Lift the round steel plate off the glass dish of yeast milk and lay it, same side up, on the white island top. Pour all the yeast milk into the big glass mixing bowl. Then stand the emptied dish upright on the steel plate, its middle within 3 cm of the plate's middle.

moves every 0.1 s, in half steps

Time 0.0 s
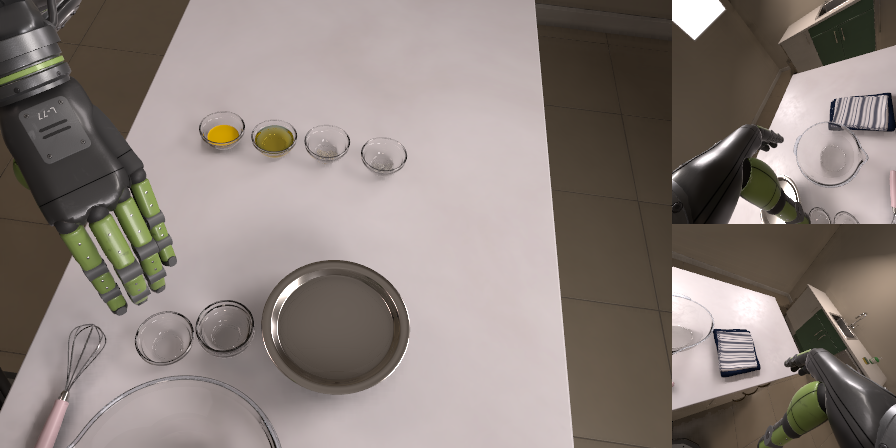C554 R373609269499600500560500420096t515488623i521606624m504606625r487607622l472604602e294583253 L456609322500600501440500580096t515512623i521394624m504394625r487393622l472396602e422603403

R496498499 L496498501t500499500i500501500m500501500r500501500l500501500
L499500502499498502500t500489501i500512501m500512500r500512500l500509505
R498498501 L504504507497492505500i500513501r500512500l500508504
L511510515497486509500t500486501i500513500m500512500r500512500
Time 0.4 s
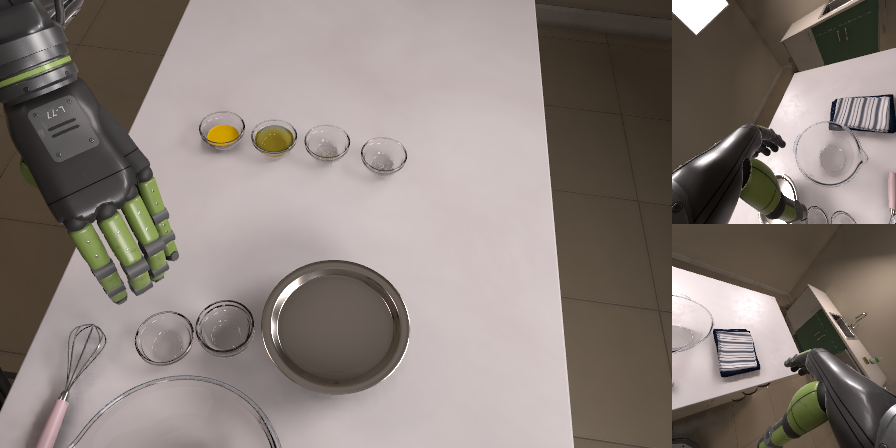C554 R373609269499600500560501420096t515488623i521606624m504606625r487607622l472604602e294583253 L457610324497600499437499578081t515502624i521407625m504405625r487404622l472404607e423604403

L518516524496480514500t500487500i500512500m500512500r500512500l501511503
L521520529493476517500t500487500i500512500m500512500r500512500l500513502
L523524533491472519500t500490500i500505500m500511500r500511500l500506501
L525526534493472519500t500496500i500505500m500505500r500505500
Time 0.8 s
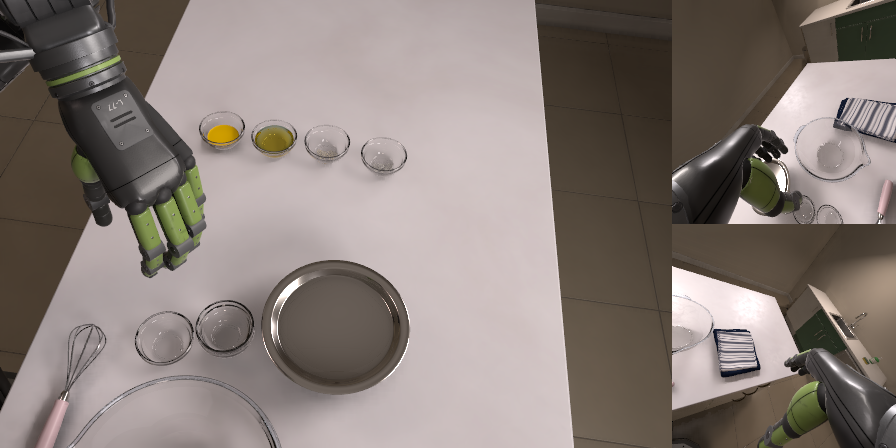C554 R374609269499600500560500420096t515488623i521606624m504606625r487607622l472604602e294583253 L462615330484598492424493564055t515488624i521418625m504418625r488418622l473416610e424609407

L525524534493472519500t500501500i500501500m500500499r500503500l500501499
L525524534492470521500t500492500i500506500m500501500
L525526534492470521500t500501500i500501500m500501500
L525526534494472521500t500491499i500505500m500504500
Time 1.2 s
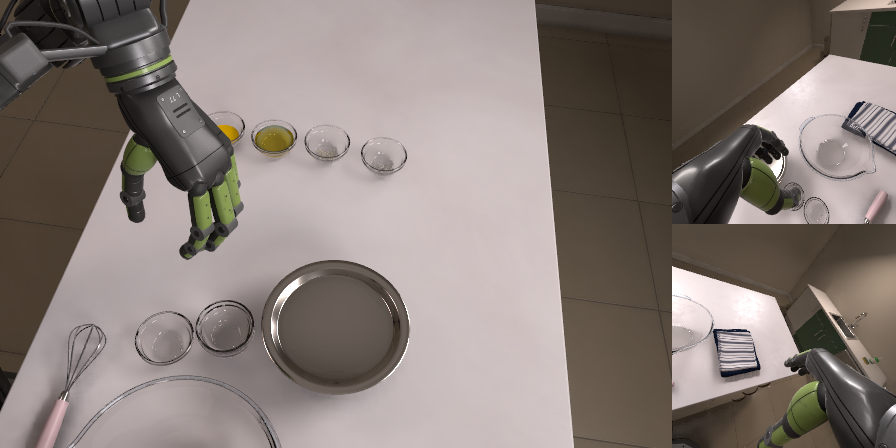C554 R373609269499600500560500420096t515488623i521606624m504606625r487607622l472604602e294583253 L467620337473595482414485548049t515484625i521422625m504419625r488420622l473418609e426617410

L525526534494472521500t500502500i500499500m500501500
L523526535493470519500t500501500
L523526535493470519500
L523526535494472521500
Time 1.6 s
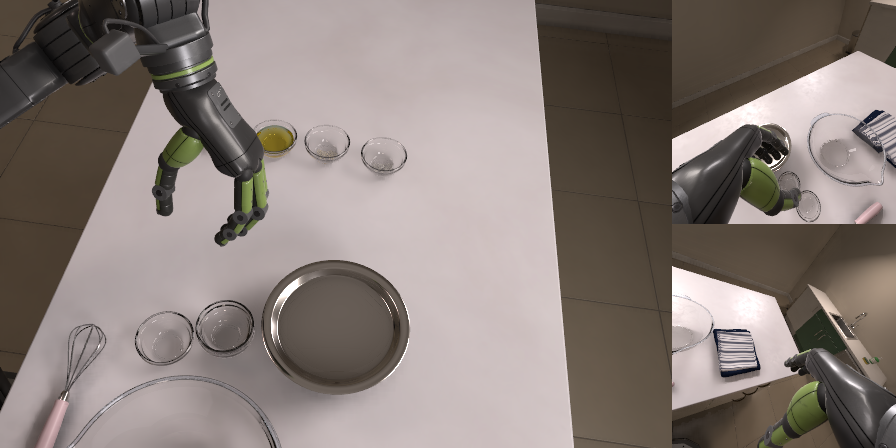C554 R373609269499600500560500420096t515488623i521606624m504606625r487607622l472604602e294583253 L473627345464587467408472527049t515485624i521421625m504421625r488420622l473418609e428626412

L525526534492472521500
L524526532492472521500
L523526533493472519500
L523526535493470519500
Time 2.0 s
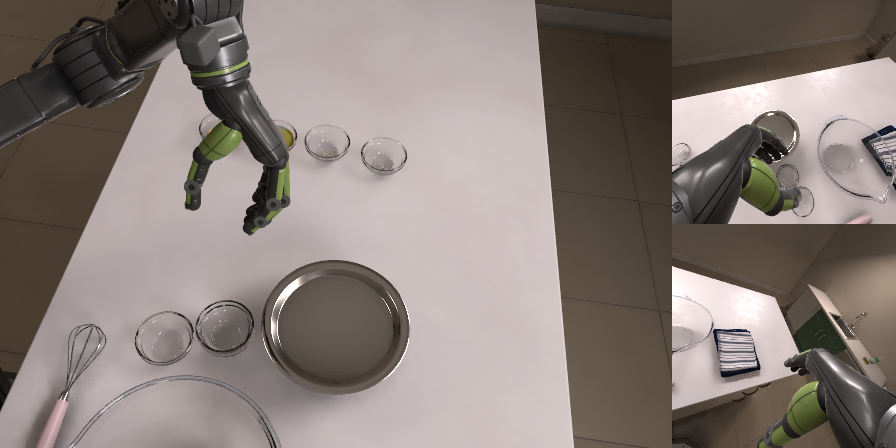C554 R373609269499600500560500420096t515488623i521606624m504606625r487607622l472604602e294583253 L479633353460579453409459509050t515485624i521421625m504420625r488420622l473418609e431636412

L523526535494470521500
L521526533494472521500
L521526535494472521500
L521526533493472519500
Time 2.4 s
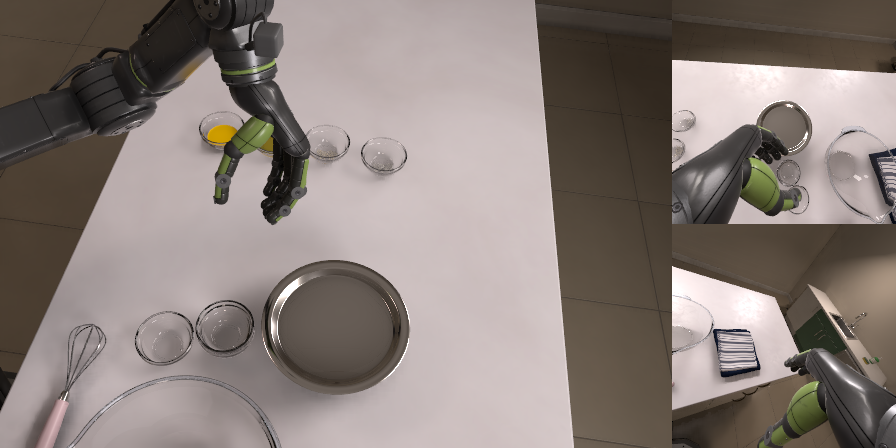C554 R374609269499600500560500420096t515488623i521606624m504606625r487607622l472604602e294583253 L485639361460569439417444492050t515485624i521421625m504420625r488420622l473418609e434646409

L518522532495476516500
L516522531495478516500
L516520533495476516500
L519524534493472519500
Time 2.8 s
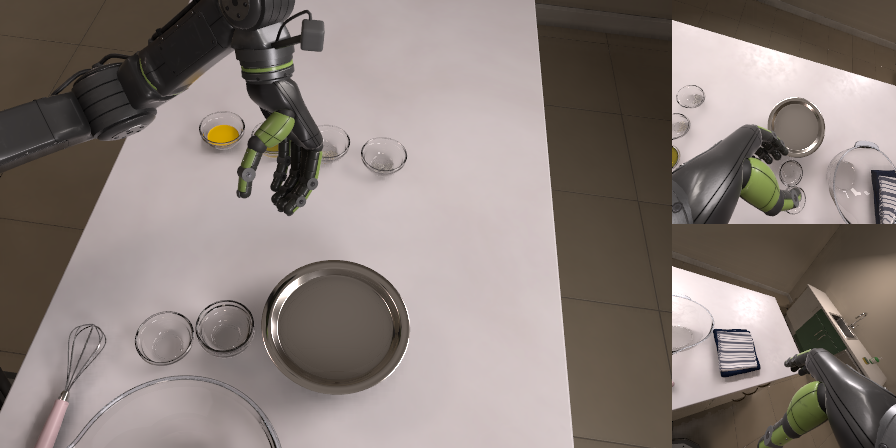C554 R373609269499600500560500420096t515488623i521606624m504606625r487607622l472604602e294583253 L490644367464560429428434480050t515485624i521421625m504420625r488420622l473418609e433649410

L521526535492470521500
L521528535492470521500
L521526533494472521500
L521526533494472521500
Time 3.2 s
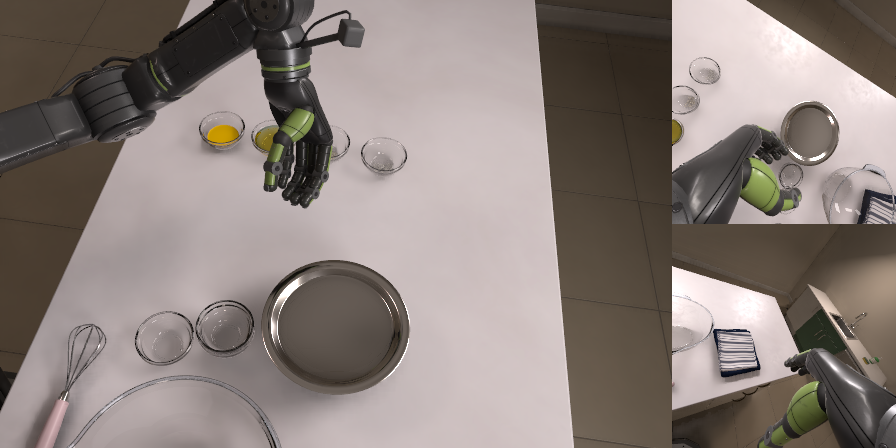C554 R374609269499600500560500420096t515488623i521606624m504606625r487607622l472604602e294583253 L495650375472550418446421471050t515485624i521421625m504420625r488420622l473418609e433651411

L519526534493470519500
L519526534493470519500
L520526532492470521500
L520526532492472521500
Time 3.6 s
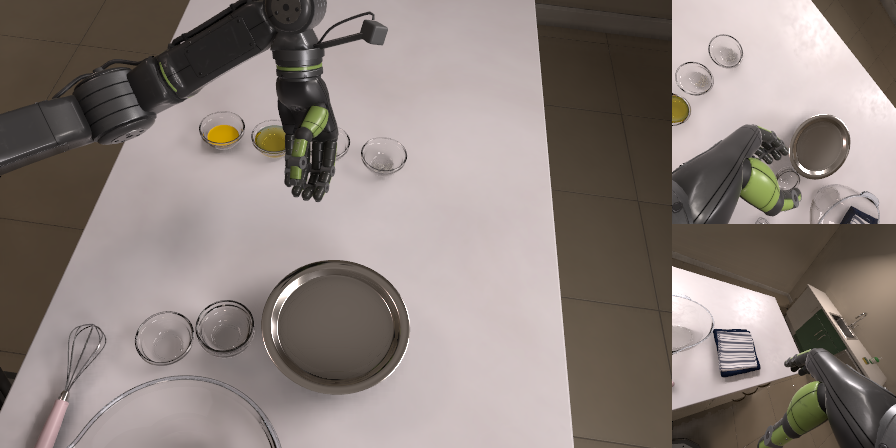C554 R373609269499600500560500420096t515488623i521606624m504606625r487607622l472604602e294583253 L501656382485541410466412466050t515485624i521421625m504420625r488420622l473418609e433652411

L518526532493472519500
L518528532493470519500
L518536524492470521500
L515546514494472521500e499500504
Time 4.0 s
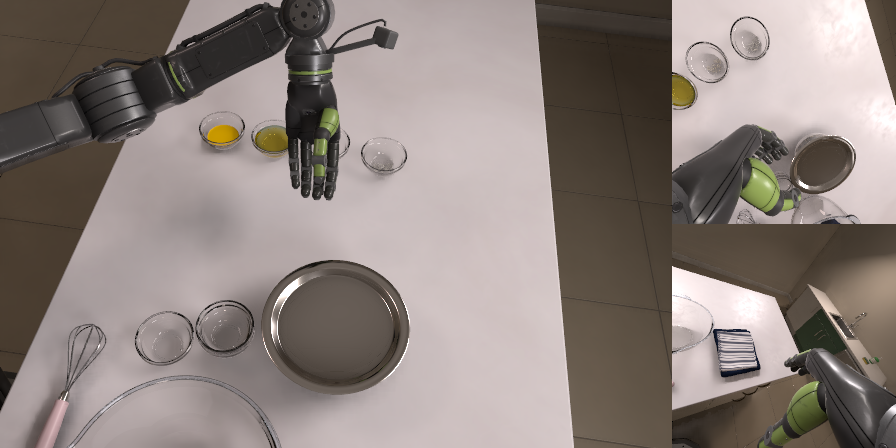C554 R373609269499600500560500420096t515488623i521606624m504606625r487607622l472604602e294583253 L506663388500534406488407466050t515485624i521421625m504420625r488420622l473418609e433651410

L511558501495474518500e491526505
L505566490494478514500e491544505
L500556485495484510500
L498538488498490507500
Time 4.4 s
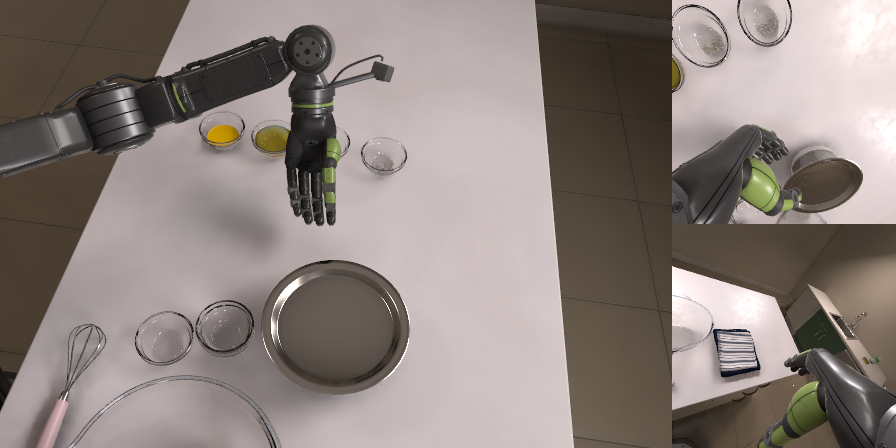C554 R374609269499600500560500420096t515488623i521606624m504606625r487607622l472604602e294583253 L508676387511531405503405469050t515485624i521421625m504420625r488420622l473418609e431659411

L498518492
hold
hold
hold
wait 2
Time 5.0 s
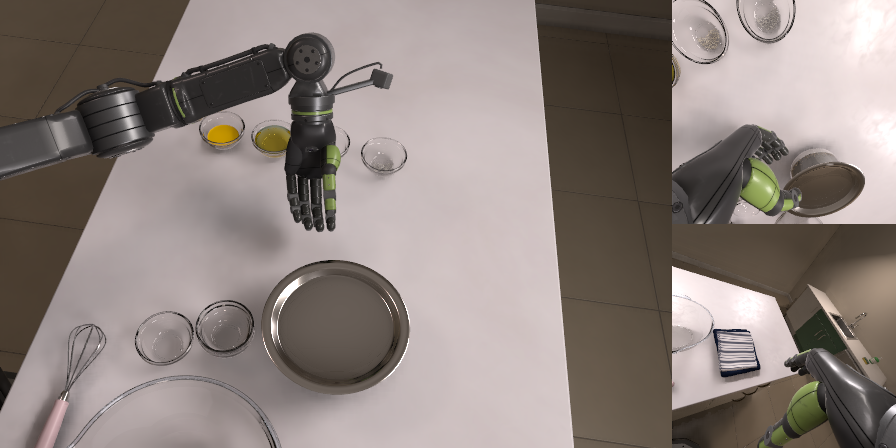C554 R373609269499600500560500420096t515488623i521606624m504606625r487607622l472604602e294583253 L508678386511531405504405470050t515485624i521421625m504420625r488420622l473418609e430661411

L495494497
L493494498
hold
hold
hold
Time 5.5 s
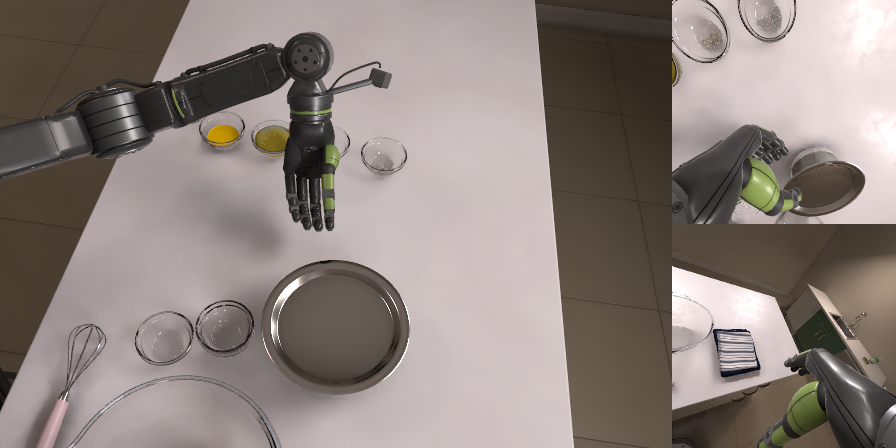C554 R373609269499600500560500420096t515488623i521606624m504606625r487607622l472604602e294583253 L508678386511531406504405469050t515485624i521421625m504420625r488420622l473418609e430661412

L498508488t500495500i500505500m500505500r500505500l500506500
L499518475
L498526467i500505500m500505500r500505500l500505500
L499528463t500496500i500505500m500505500r500505500l500505500
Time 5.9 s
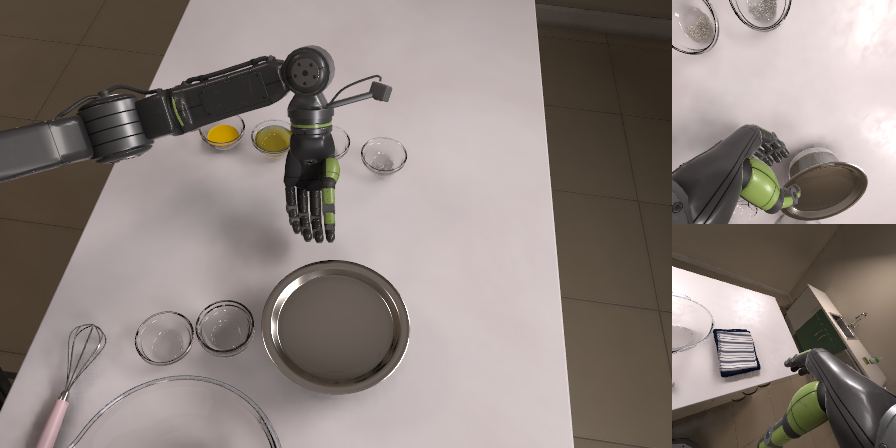C554 R373609269499600500560500420096t515488623i521606624m504606625r487607622l472604602e294583253 L508682382511531405503405470041t515481624i521426625m504425625r488424622l473424609e430665411

L498526461t500496500i500505500m500505500r500505500l500505500
L500520460t500496500i500505500m500505500r500505500l500505500
L502512458t500496500i500505500m500505500r500505500l500505500
L502506460t500496500i500505500m500505500r500505500l500505500
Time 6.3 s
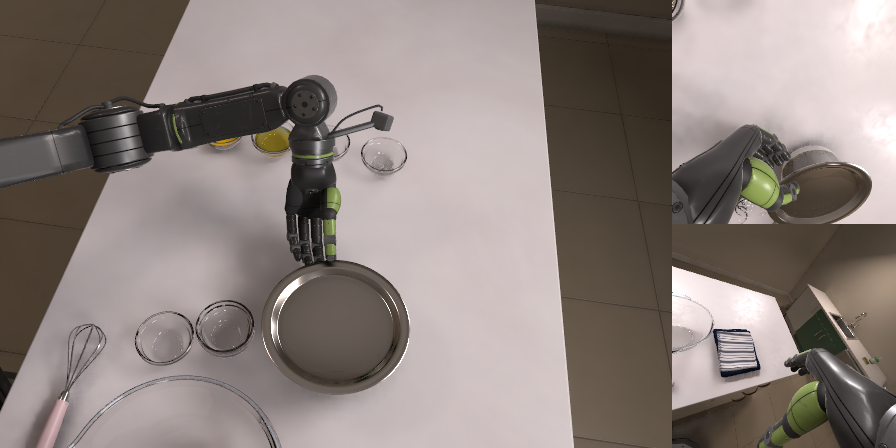C554 R373609269499600500560500420096t515488623i521606624m504606625r487607622l472604602e294583253 L509687373511531405504405470030t515477624i521432625m504431625r488431622l473430609e430668410

L502500464t500496500i500505500m500505500r500505500l500505500
L499498471t500495500i500505500m500505500r500505500l500505500e502494499
L499498484t500495500i500505500m500505500r500505500l500505500
Lt500495500i500505500m500505500r500505500l500505500
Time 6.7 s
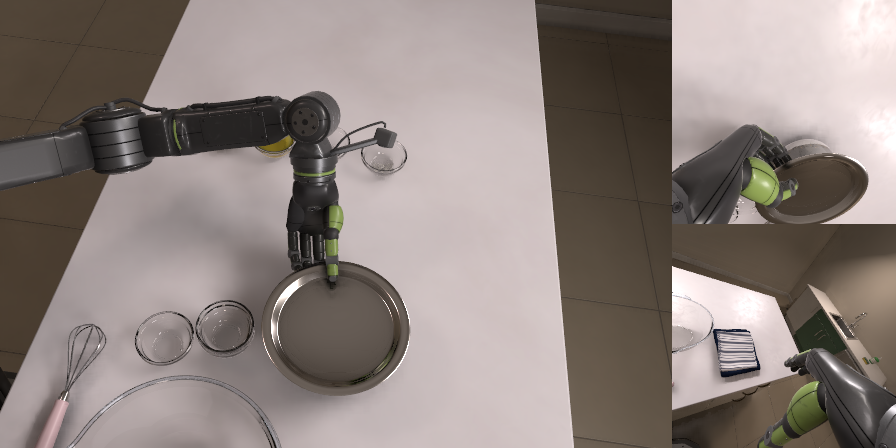C554 R373609269499600500560500420096t515488623i521606624m504606625r487607622l472604602e294583253 L510688367511531406504405469019t515471625i521438626m504437625r488437622l472437609e430668409

Lt500495500i500506500m500505500r500505500l500505500
Lt500495500i500506500m500505500r500505500l500505500
Lt499495500i500506500m500505500r500505500l500505500
Lt499495500i500507500m500505500r500505500l500505500
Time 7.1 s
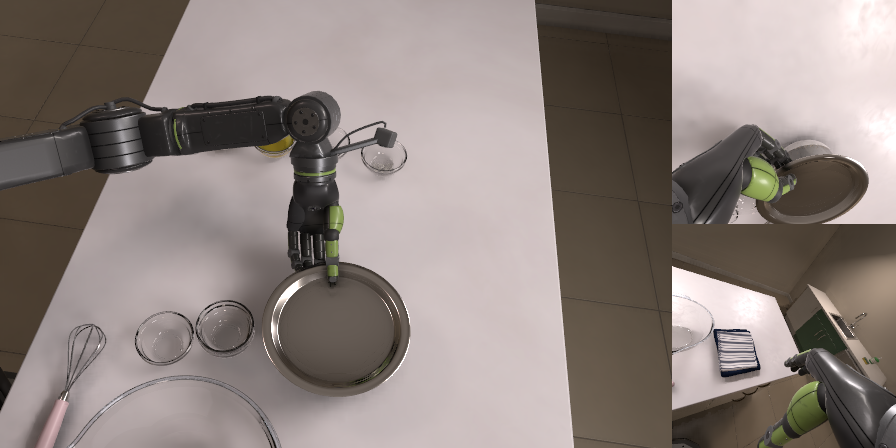C554 R373609269499600500560500420096t515488623i521606624m504606625r487607622l472604602e294583253 L510688367511531405504405470007t515465625i521444626m504442626r488443622l472443609e430668409

Lt500495500i500501499m500506500r500505500l500504500
Lt500495500m500501499r500504500
Lt500499499i500502499m500502499r500505500l500503500
Lt501492497i499508498m500503498r500505499l501505500
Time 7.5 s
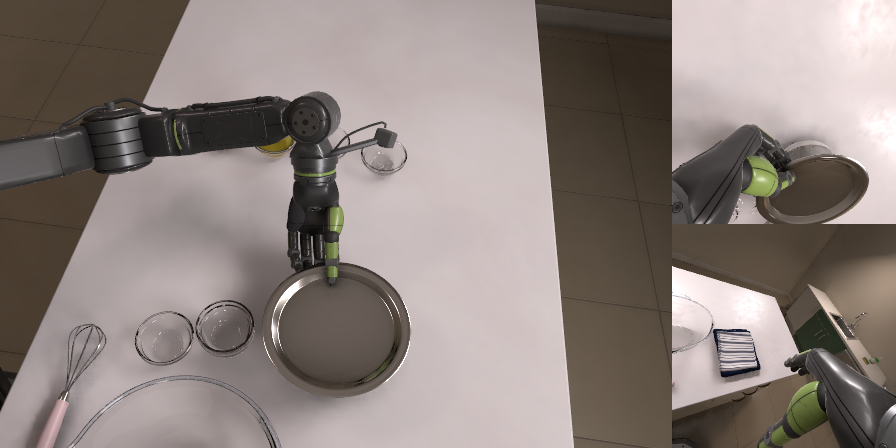C554 R373609269499600500560500420096t515488623i521606624m504606625r487607622l472604602e294583253 L510688367511531405504405470002t515462625i521445626m504445625r487448622l472447609e430668409

Lt501491497i499509498r500503499
Lt501490497r501503499
Lt501489496i500508497m500503499
Lt501488496i500509497
Lt501487496r500504498
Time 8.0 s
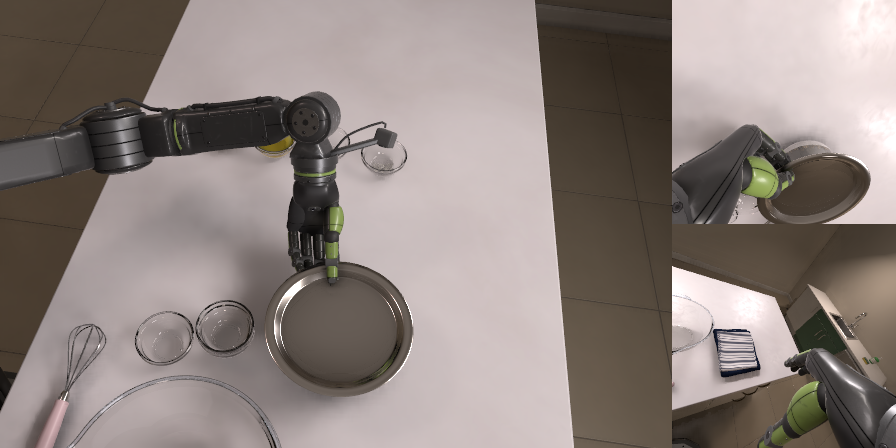C554 R373609269499600500560500420096t515488623i521606624m504606625r487607622l472604602e294583253 L510688367511531405504405470000t515461624i521448626m504446625r488449623l473451609e430668409

Lt502486495i499510497
L496494499
L496478499t502484494i498511496m501504499r501504498
L498460499t502483493i498512495m501504498
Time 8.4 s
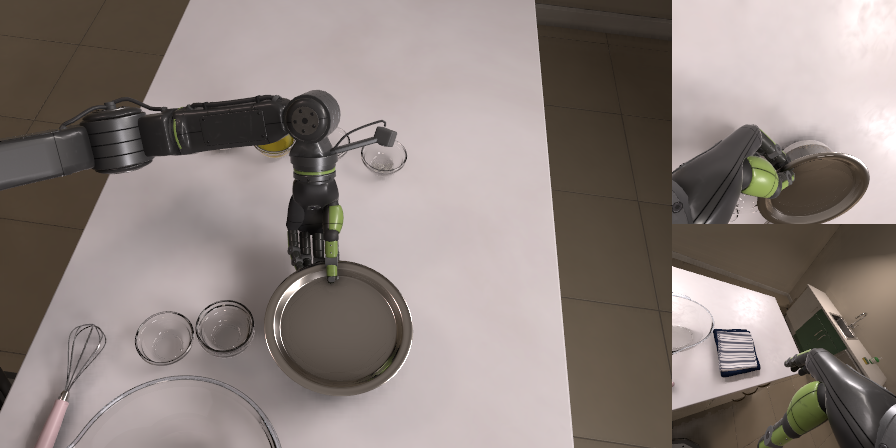C554 R374609269499600500560500420096t515488623i521606624m504606625r487607622l472604602e294583253 L510686367511531406504405469000t515461624i522448626m504447625r487450622l473451609e430667409

L498436499
L497422505500496500500t502481492i499514494
L503426518500484500500
L510444533500474500500t502480491i498516493
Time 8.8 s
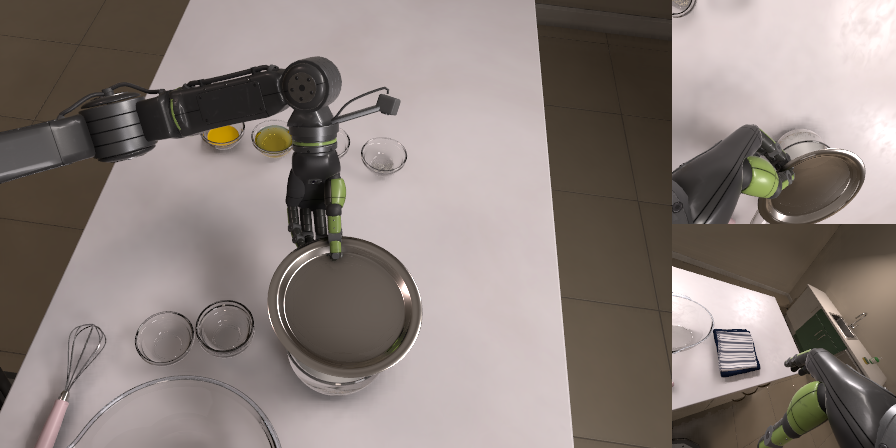C554 R373609269499600500560501420096t515488623i521606624m504606625r487607622l472604602e294583253 L511672368516531406505405469000t516460624i522448626m505447625r487451622l473451609e432660409

L514470540500468500500
L517492541498464501500t502478490i499517492m500504498
L517502541498462501500i502519491
L517500541500462500500
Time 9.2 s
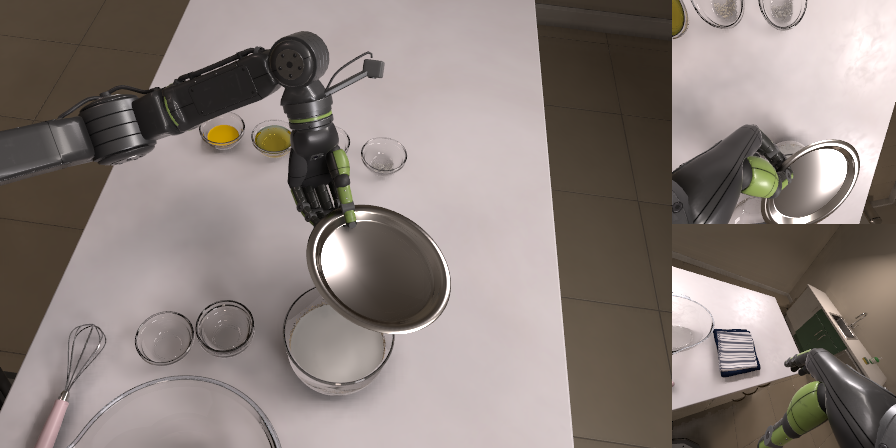C554 R374609269499600500560500420096t515488623i521606624m504606625r487607622l472604602e294583253 L516669378540531414513405472000t515458623i517446626m504447625r488453621l473451609e431664410

L517500541500462500500t502478490i502521491m500505498r500502499
L517500541500462500500t500477489
L519500540500462500500t499476489
L518500538500462500500t499475488i497522490r501503499
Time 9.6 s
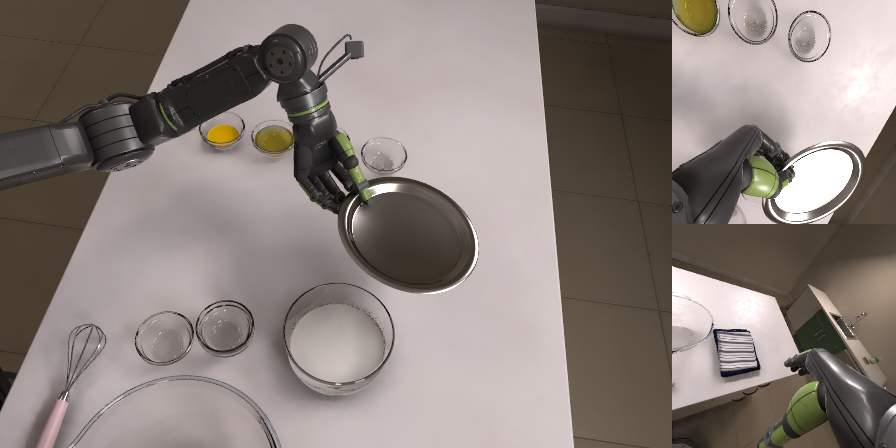C554 R373609269499600500560500420096t515488623i521606624m504606625r487607622l472604602e294583253 L521669388563531429521405477000t517458623i521447626m504447625r487452621l473451609e429667410

L518500538502462499500t500474487i498523489m500506497
L519502540502462499500
L518506538499462498500t500472486i497524488r501504498
L517514537499464498500
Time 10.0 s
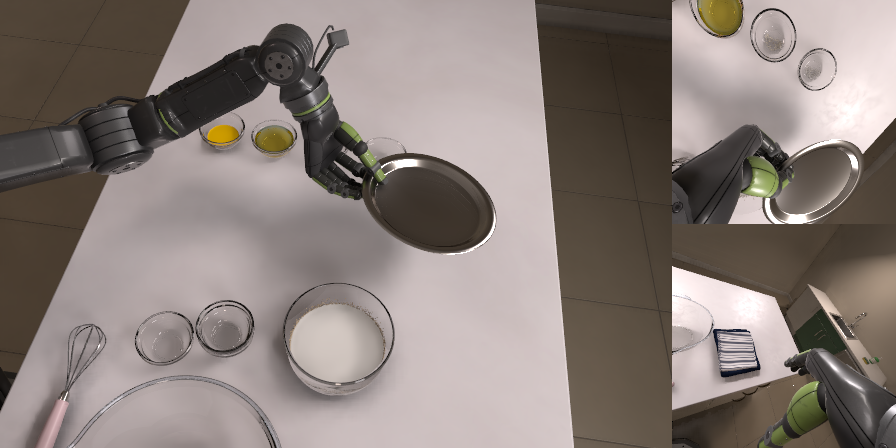C554 R373609269499600500560500420096t515488623i521606624m504606625r487607622l472604602e294583253 L526670396579531447526405483000t517458623i520447626m503448625r488453621l473451609e429669411

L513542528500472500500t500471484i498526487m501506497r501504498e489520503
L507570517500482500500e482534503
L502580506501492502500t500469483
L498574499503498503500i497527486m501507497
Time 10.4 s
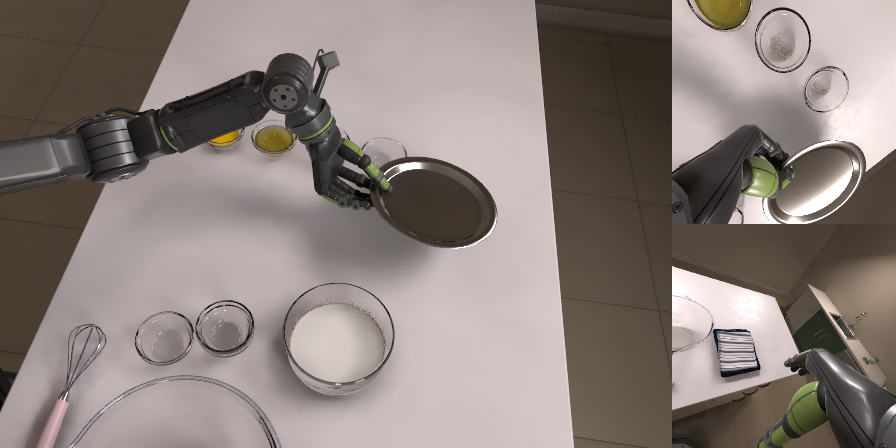C554 R373609269499600500560500420096t515488623i521606624m504606625r487607622l472604602e294583253 L529684402587532463530405488000t517457623i521447626m504448625r488453621l473451609e426675411

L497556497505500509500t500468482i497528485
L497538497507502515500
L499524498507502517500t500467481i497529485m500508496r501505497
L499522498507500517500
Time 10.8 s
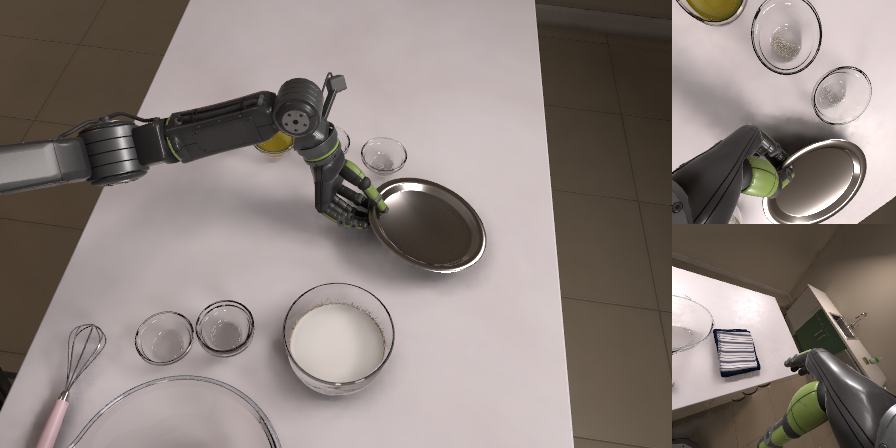C554 R373609269499600500560500420096t515488623i521606624m504606625r487607622l472604602e294583253 L529695402583542464539409483000t516457623i521447626m504448625r488453621l473451609e427675410

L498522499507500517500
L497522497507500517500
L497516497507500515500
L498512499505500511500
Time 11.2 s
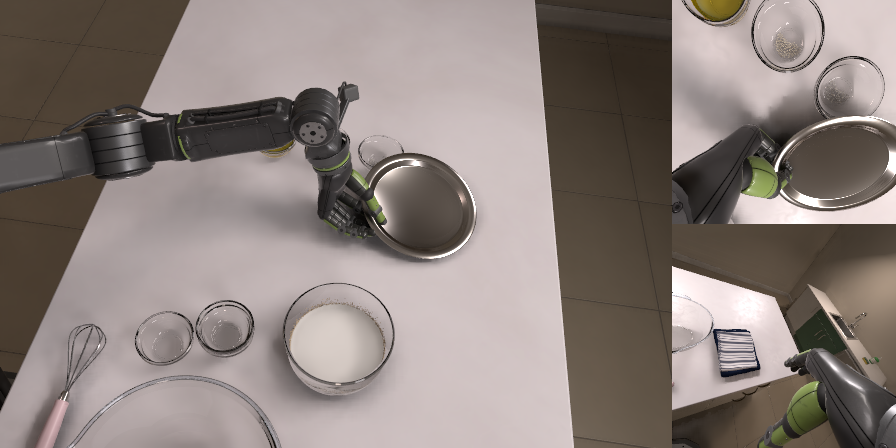C554 R373609269499600500560500420096t515488623i521606624m504606625r487607622l472604602e294583253 L529701402578553467549416479000t513458623i521448626m503448625r488452621l473451609e431669408

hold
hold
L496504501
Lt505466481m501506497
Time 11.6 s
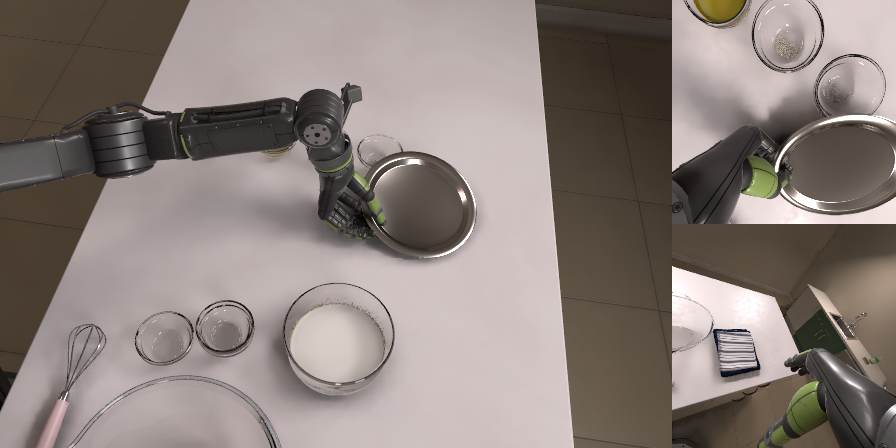C554 R373609269499600500560500420096t515488623i521606624m504606625r487607622l472604602e294583253 L529701402577555467551417478000t513458623i521449626m503449625r488452621l473451609e431668407

L496502499t503473487i498521490m501504498r501505497
L499496498t501490496i499507497m500501499r500502499
L502490499t500501500i500499500m500499500r500499500l500499500e506482500
L499486498t500503500i500497500m500497500r500497500l500496500
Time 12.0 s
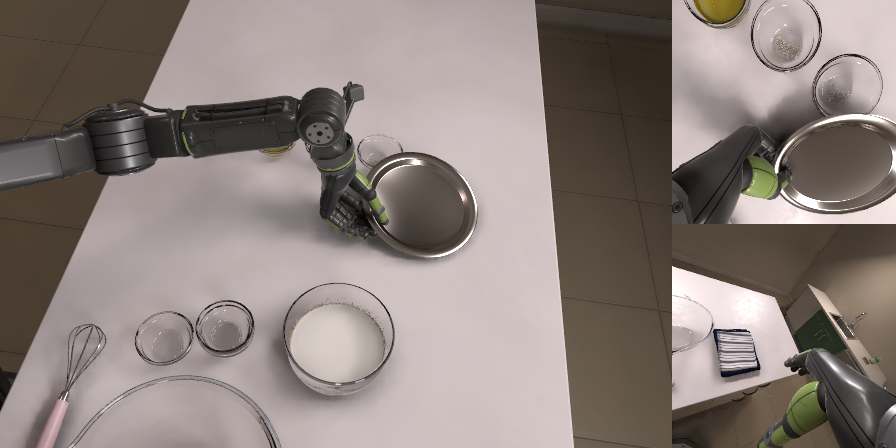C554 R374609269499600500560500420096t515488623i521606624m504606625r487607622l472604602e294583253 L530700402577555468551417478000t513460623i521446626m504447625r488451621l473451609e432666407

L496482499t500505500i500496500m500495500r500495500l500495500
L490480501t501518500i500483499m500486499r500481501l499478501
L487480504t501530501i500473499m500476500r500471501l499474501
L483484505t501530501i500472499m500472501r500469500l499470500
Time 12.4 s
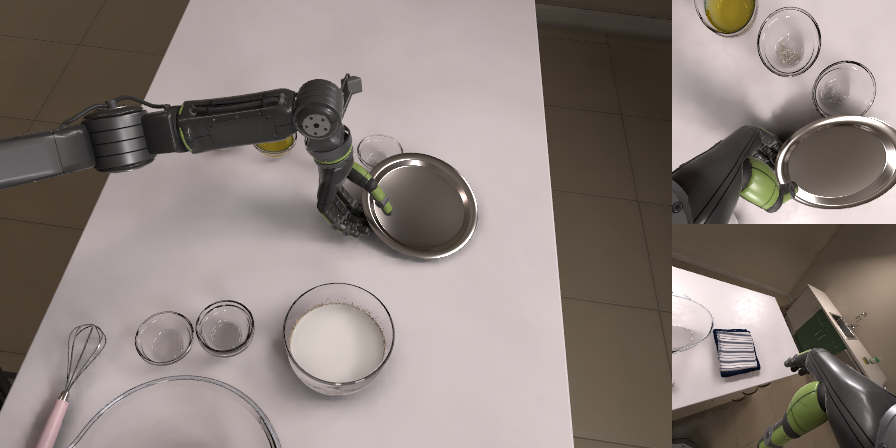C554 R373609269499600500560500420096t515488623i521606624m504606625r487607622l472604602e294583253 L528697403576556467551417478040t514482624i521425626m504428625r488427622l472427611e431666408

L479484506t501519500i500480499m500480500l501478499
L476484509i500491500m500487500r500489499
L476482511m501491499l501495499
L478466511m501496500
